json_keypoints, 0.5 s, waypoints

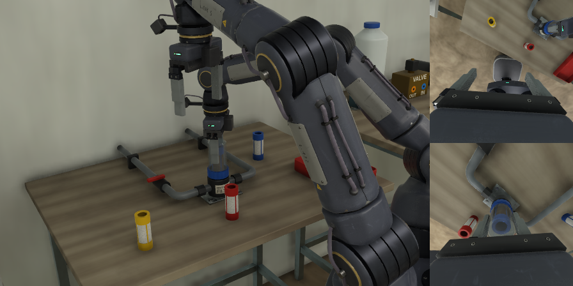R 591 -104 123, 0 0 -100, 42 -91 0, 51. L 451 139 367, 0 0 -100, 0 -100 0, 110. Base. Camera -128 861 663, 55 -74 -39, -81 -59 -4
{"right": {"points": [591.3, -103.6, 242.6, 576.3, -71.3, 122.6, 605.8, -135.8, 122.5]}, "left": {"points": [451.3, 138.5, 487.5, 451.1, 73.5, 367.5, 451.1, 203.5, 367.5]}, "base": [0.0, 0.0, 0.000]}

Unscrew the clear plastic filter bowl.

{"right": {"points": [591.4, -103.5, 241.1, 560.5, -102.6, 121.1, 621.7, -104.7, 121.0]}, "left": {"points": [451.6, 138.3, 487.5, 451.4, 73.3, 367.4, 451.4, 203.3, 367.5]}, "base": [-0.1, 0.0, 0.000]}
